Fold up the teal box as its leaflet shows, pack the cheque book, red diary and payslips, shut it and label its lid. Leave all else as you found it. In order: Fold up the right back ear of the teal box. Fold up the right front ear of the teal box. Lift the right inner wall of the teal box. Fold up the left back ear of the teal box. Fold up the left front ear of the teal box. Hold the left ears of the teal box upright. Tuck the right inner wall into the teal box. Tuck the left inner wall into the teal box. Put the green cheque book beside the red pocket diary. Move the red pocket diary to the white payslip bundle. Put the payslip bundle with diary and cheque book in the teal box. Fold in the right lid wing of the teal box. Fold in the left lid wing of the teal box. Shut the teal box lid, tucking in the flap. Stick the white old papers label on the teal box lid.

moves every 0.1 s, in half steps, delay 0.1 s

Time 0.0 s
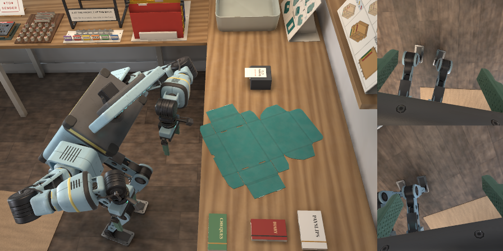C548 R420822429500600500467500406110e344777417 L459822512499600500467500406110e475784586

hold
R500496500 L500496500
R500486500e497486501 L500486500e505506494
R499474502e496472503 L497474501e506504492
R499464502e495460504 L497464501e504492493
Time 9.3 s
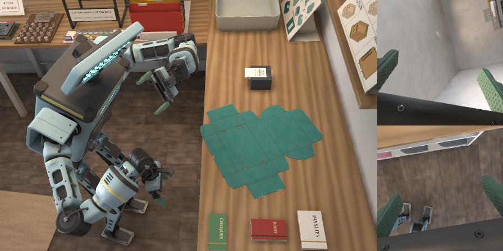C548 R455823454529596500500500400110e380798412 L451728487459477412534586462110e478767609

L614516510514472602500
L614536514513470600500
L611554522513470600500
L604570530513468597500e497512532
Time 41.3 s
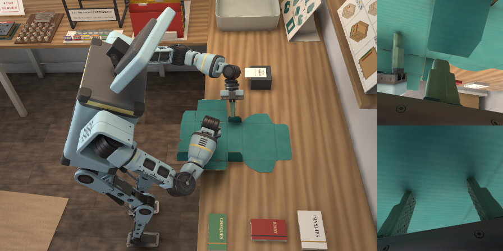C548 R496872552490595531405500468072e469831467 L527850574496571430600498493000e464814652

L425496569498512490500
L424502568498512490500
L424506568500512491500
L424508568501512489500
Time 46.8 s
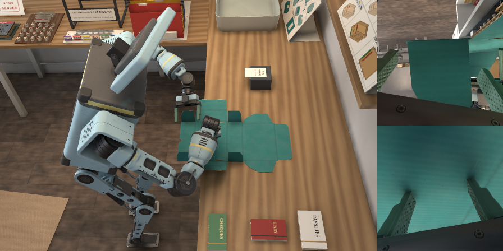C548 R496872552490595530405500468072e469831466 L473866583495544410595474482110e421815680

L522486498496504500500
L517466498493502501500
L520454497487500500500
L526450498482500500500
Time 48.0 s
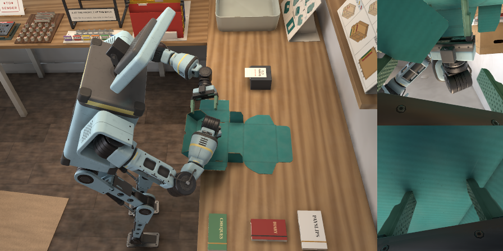C548 R497872552490595531405500469071e469831466 L496846580492518402595471487110e434823671

L563526497
L556526497
L535518498
L515506497503498499500
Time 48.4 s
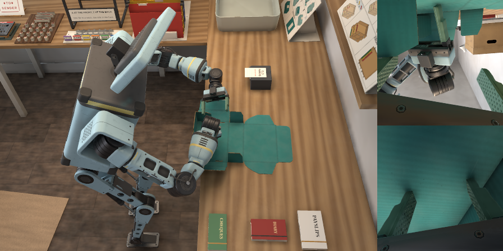C548 R497872552490595531405500469071e469831466 L509849579492517402595471487110e443826663

L513488500509496509500
L520472501514492521500
L536474501517490527500
L549488496519490528500
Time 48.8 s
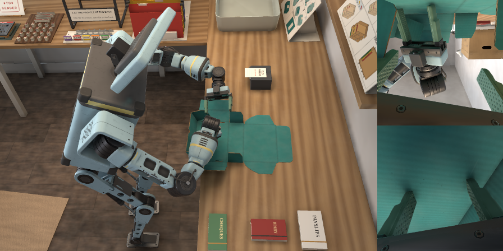C548 R497872552490595531405500469071e469831466 L512847579493522403597479488110e446823664

L563500497517490527500
L569510498517490527500e558474467
L567520497518490530500
L560530497517488527500
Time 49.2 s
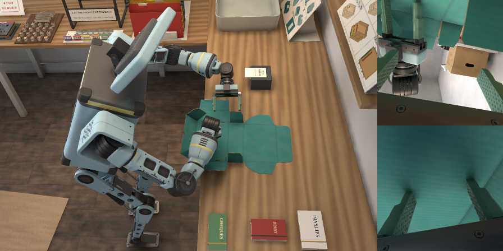C548 R497872552490595531405500469071e469831466 L524846578493534406600501493110e456818659

L537550499513490523500
L515566501509492518500
L502576501506492514500
L499570502505494512500
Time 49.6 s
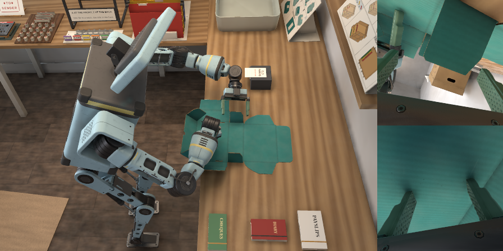C548 R497872552490595531405500469071e469831466 L532855578493542410598519501110e464817650

L499544502503496506500
hold
hold
hold
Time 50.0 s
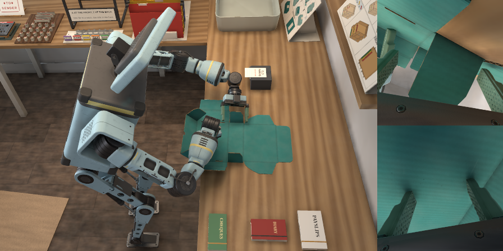C548 R497872552490595531405500469071e469831466 L532865578493544410597525505110e464821648

L493504501
L484504501
L484490501497500501500
L488470501492500503500
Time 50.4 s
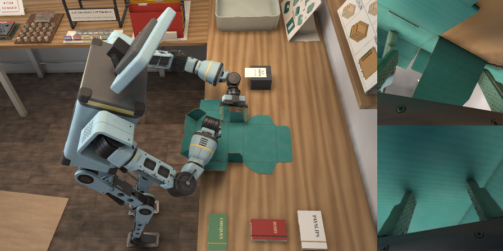C548 R497872552490595531405500469071e469831466 L530865578493544410597524505110e462821649

L482458500487500504500e485492524
L473452500483500502500e479494532
L464450499480502503500
L454454501480502503500
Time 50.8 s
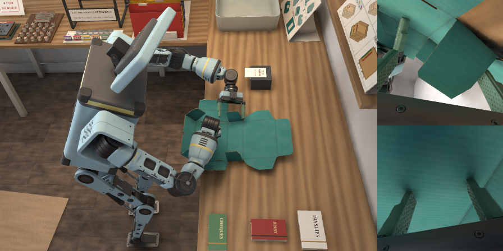C548 R496872552490595531405500468071e469831466 L527857578494536407596526504110e459820654

L445460501480500503500
L436468501482502504500
L431480502484502505500
L430492504488502505500
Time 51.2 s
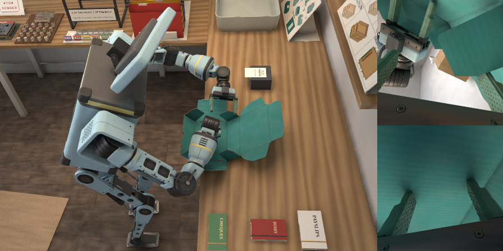C548 R496872552489595531405500467071e469831466 L516848579494523403596528500110e450821662

L430506504494502503500
L435516504
L439520504
L446520504499502502500
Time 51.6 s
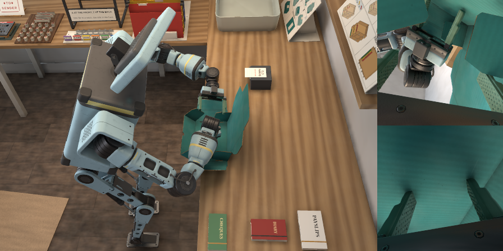C548 R496872552489595531405500467071e469831466 L502848580493518402596528499110e439822669

L463518501499504493500e479496514
L483516502498506486500
L495516502499506481500
L498516499500504482500
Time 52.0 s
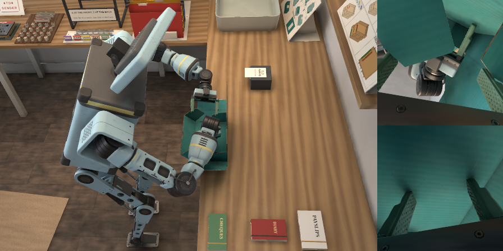C548 R496872552489595531405500467071e469831466 L494851580493517402597522497110e434821672

L510512498
L521512499501500503478
L530516500501500503500
L532520499501500498463
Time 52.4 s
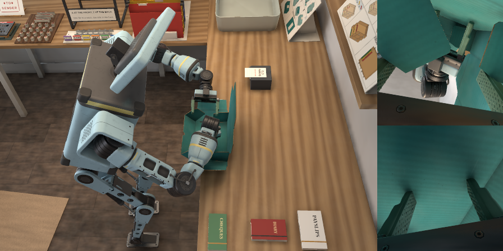C548 R496872552490595531405500468071e469831466 L496852580492517402599515495103e435823671

L526522498501502489500
L521522499501502485476
L518520500500502482500
L513516500500504482488
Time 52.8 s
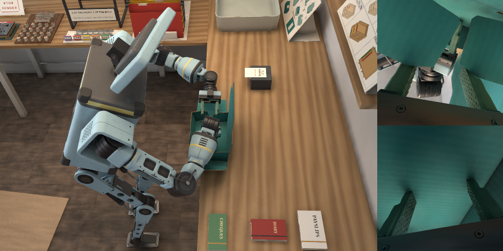C548 R496872552489595531405500468071e469831466 L501853580492517402599509494052e438825667

L508516502502502488500
hold
hold
R501482498
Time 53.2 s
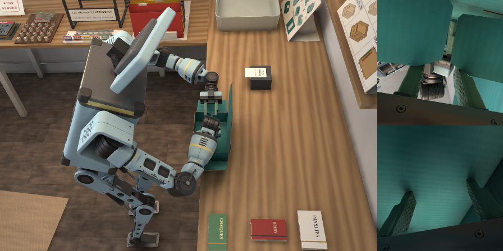C548 R496872552489595531405500468071e469831466 L502854579492517402600499492040e439826666

R502438496498504499500
R504402497
R501396494498502499460e530458500
R499400484500496496460e526456489
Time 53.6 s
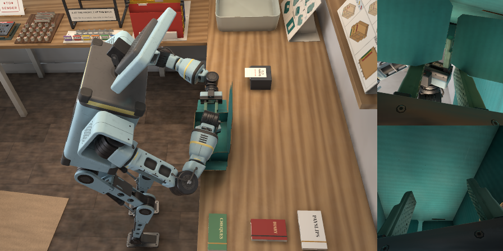C548 R496861551490595530405500469072e472828466 L502854579492517402600499492040e439826666

R497412467501488494460e518460473
R490436445503480490460
R487460430507472486460
R483476424508470484500
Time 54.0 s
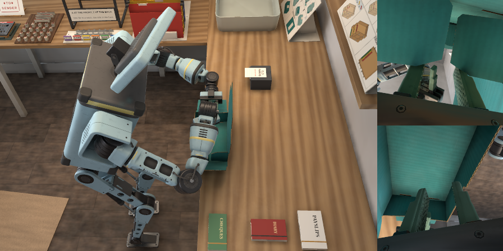C548 R495842544493595530408506462026e476820460 L502854580492517402600499492040e439826666

R483480424506470485500
R483480424506468485500
R483480424506468485500
R485484425506470485500
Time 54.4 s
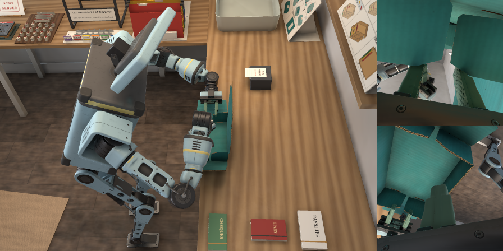C548 R491836528498594534421519442000e469817443 L502854580492517402600499492039e439826666

R486486427507470483500
R487492430508470484500
R487502434508470484500
R490512441509470482500
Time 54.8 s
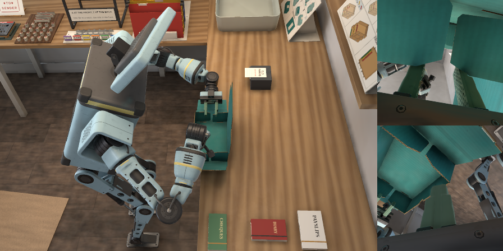C548 R488833512501592539439532428000e458814426 L502854580492517402600499492039e439826666

R491518443509470482500
R494524447511472483500
R493528449511472483500
R494530452511472483500
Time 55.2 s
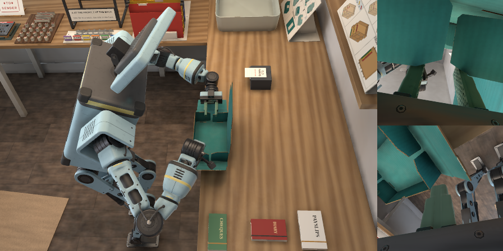C548 R485836499504588546461544419000e442810413 L502854580492517402600499492039e439826666

R494530452512470481500
R494530452510470480500
R493528453509474482500
R497518471506484489500
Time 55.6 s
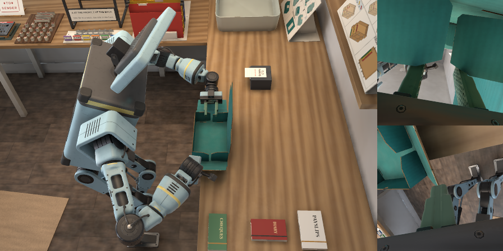C548 R484843489505584555485555418000e427801404 L502854580492517402600499492039e439826666

hold
R502500501
hold
R501506503
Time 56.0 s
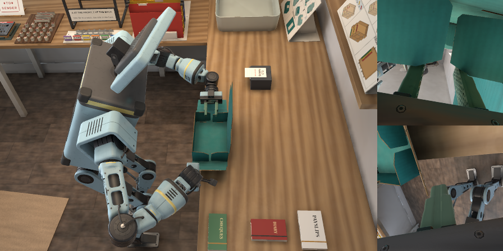C548 R483845485505582557494557418000e423798402 L502854580492517402600499492039e439826666

R502538513
R504568527501500503540
R505568543496500503540
R507548556490500502540e541562535
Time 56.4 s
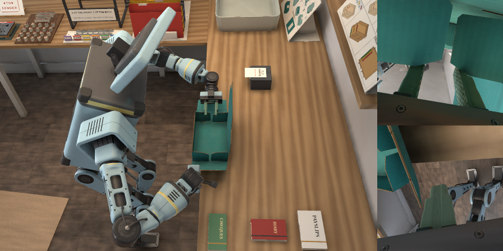C548 R484854489504582557493557418006e425804404 L502854580492517402600499492039e439826666

R508510563483500502540
R507476565476500503535
R505460559470500502500
R504460549465500502500 L500508500500500500500
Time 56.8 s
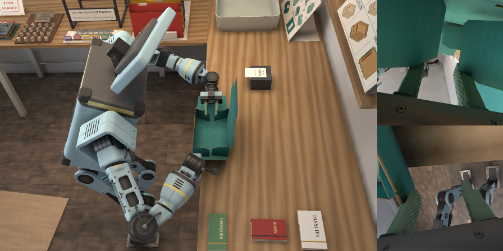C548 R485854502503589546492546411061e437815413 L503855580492518402600500492040e439826666

R504460552462500503500
R506464562465500502500
R507480573481500501500
R508504579500500500500
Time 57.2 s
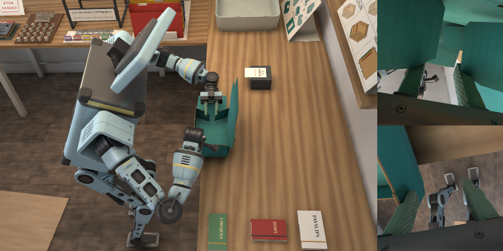C548 R486845514502597524492524403061e458819430 L503855580492517402600499492040e439826666

R509532573
R511550560500502504500
R517550545498500512500
R521556529495500522500 L502506501
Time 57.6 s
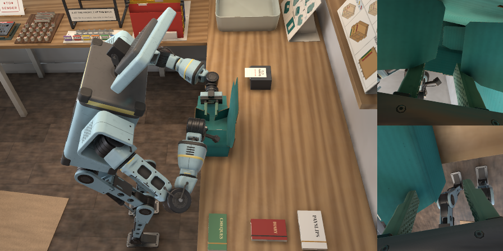C548 R488850528500596527492526404062e465824444 L503855580492517402600499492040e439826666

R517558520494500529500
R507556513491500529500
R500564500487500529500
R498558483484498530495e508502520
